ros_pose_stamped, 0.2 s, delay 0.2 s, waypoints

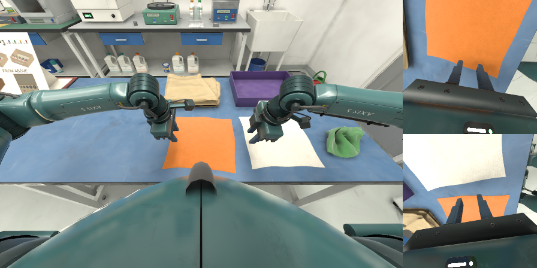R 397 -181 91, 20 12 -97, -98 3 -20, 33. L 404 95 92, 21 -14 -97, -98 3 -21, 33. Base. Head 0 52. Camera 105 0 468, 62 0 -78, 0 -100 0
right_pose: {position: {x: 0.3966, y: -0.1808, z: 0.0905}, orientation: {x: -0.697, y: 0.708, z: -0.029, w: 0.115}}
right_gripper: {position: 0.0329}
left_pose: {position: {x: 0.4037, y: 0.0952, z: 0.0925}, orientation: {x: -0.684, y: 0.719, z: -0.122, w: 0.028}}
left_gripper: {position: 0.0325}
base: {forward: 0.0000, left: 0.0000, turn_left: 0.000}
head: {pan: -0.001, tilt: 0.900}

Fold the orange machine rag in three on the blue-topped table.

right_pose: {position: {x: 0.3669, y: -0.1506, z: 0.0778}, orientation: {x: -0.692, y: 0.718, z: -0.008, w: 0.081}}
left_pose: {position: {x: 0.3775, y: 0.1061, z: 0.0794}, orientation: {x: -0.682, y: 0.727, z: -0.084, w: 0.003}}
base: {forward: 0.0003, left: 0.0004, turn_left: 0.000}
head: {pan: -0.004, tilt: 0.899}
